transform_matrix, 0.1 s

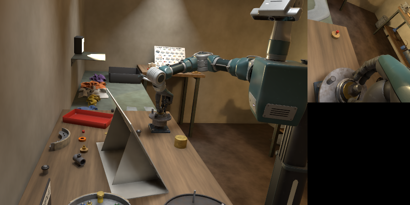R 497 -274 120, 0 0 -100, -39 -92 0, 33, tips 15 23 124, 23 71 125, 6 71 125, -10 40 65, -22 40 58. Base. Camera 342 1030 555, 14 -95 -29, -98 -17 8
matrix: 0.923 -0.385 0.000 0.497 -0.385 -0.923 0.003 -0.274 -0.001 -0.002 -1.000 0.120; gripper: 0.033; thumb: 0.015 0.023 0.124; index: 0.023 0.071 0.125; middle: 0.006 0.071 0.125; ring: -0.010 0.040 0.065; little: -0.022 0.040 0.058
base: 0.000 0.000 0.000

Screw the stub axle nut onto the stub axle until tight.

matrix: 0.926 -0.377 0.000 0.497 -0.377 -0.926 0.003 -0.275 -0.002 -0.003 -1.000 0.120; middle: 0.006 0.070 0.125; ring: -0.010 0.040 0.066; little: -0.021 0.040 0.058
